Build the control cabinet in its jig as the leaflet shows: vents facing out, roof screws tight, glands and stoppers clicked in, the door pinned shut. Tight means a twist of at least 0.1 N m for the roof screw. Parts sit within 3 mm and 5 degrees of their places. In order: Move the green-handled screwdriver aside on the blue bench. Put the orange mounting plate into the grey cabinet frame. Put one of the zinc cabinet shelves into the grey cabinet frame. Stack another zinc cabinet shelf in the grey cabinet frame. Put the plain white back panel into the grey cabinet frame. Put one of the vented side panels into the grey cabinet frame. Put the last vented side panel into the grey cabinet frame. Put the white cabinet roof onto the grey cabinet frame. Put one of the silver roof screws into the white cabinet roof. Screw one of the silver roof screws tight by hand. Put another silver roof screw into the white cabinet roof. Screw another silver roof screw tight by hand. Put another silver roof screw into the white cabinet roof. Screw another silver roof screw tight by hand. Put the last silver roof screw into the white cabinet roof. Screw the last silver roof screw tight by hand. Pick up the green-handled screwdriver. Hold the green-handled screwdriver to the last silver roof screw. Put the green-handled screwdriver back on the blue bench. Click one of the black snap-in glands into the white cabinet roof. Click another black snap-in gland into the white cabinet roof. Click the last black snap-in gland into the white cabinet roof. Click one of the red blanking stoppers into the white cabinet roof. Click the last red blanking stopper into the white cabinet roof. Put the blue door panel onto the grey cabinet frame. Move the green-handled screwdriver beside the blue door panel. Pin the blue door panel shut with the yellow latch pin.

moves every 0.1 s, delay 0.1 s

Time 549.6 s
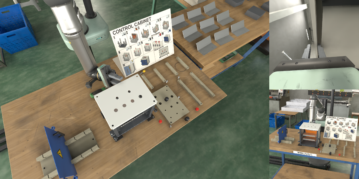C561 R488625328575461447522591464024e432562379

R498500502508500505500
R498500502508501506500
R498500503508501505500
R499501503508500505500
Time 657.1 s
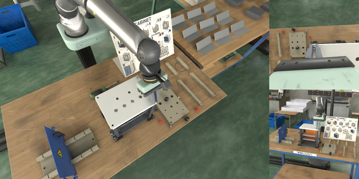C561 R524630306517593466411500454009e450564389

R498500499500533500500
R498500499500531500500
R498500500500529500500
R498500500500526500500
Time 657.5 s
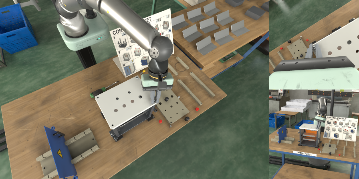C561 R523630306502593463400500495009e457569391

R498500500500523500500
R498500499500517500500
hold
hold
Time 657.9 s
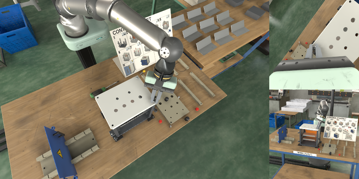C561 R523630307489593465405500530009e465582390

R499501499499500500500
hold
hold
hold
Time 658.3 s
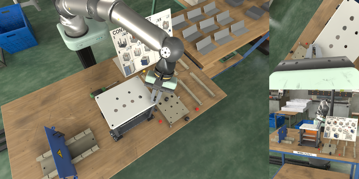C561 R523630307489593464405500531009e464581390

R499501499501500500514
R499501499501500500512
R499500500500499500500
R500500501
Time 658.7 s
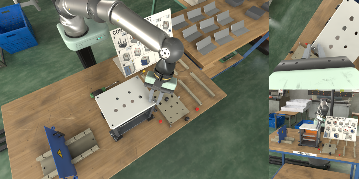C561 R523630306488593465405500531023e464582390

hold
hold
hold
R499492502
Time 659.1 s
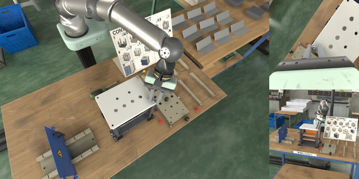C561 R523630306489593464405500530021e464581390

R499485506500499500500
R504485510500491501500
R510491513501481502500
R516499516501471503500
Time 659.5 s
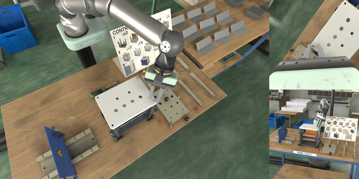C561 R523625309490593463403500525021e463576392

R520505518501465504500
R523507518501463505500
R523508518501463504500
R522507519501462504500
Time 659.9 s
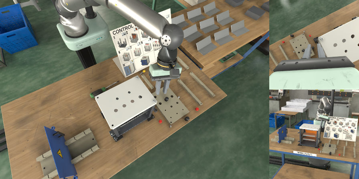C561 R533627317505593464405493469021e460567396

R522507519501462504500
R524511519501463503500
R524515519500462503500
R524521518498462501500
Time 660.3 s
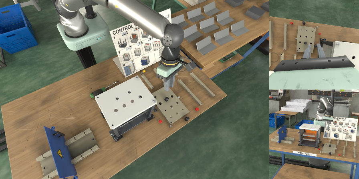C561 R542630324517594471433489427021e459567395

R526527518497463499503
R526535516496464497500
R526541514495467495495e497521482
R524546511494471493500
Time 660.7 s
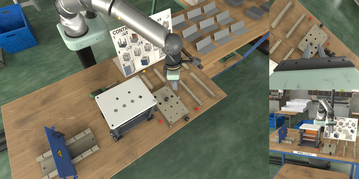C561 R553642332532593480483485403024e459572390

R523547509494475491500
R521546509495478491500
R518542507495480492500
R514532505496485493500
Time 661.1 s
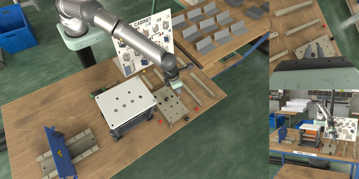C561 R564662337548587488520476405019e458585383

R509521503498491495503
R504509501499496498500
R501503500500499499497
hold
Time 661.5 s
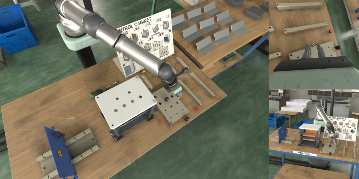C561 R568672338555583493533471410022e458594379

R500501500500500500500
hold
hold
hold
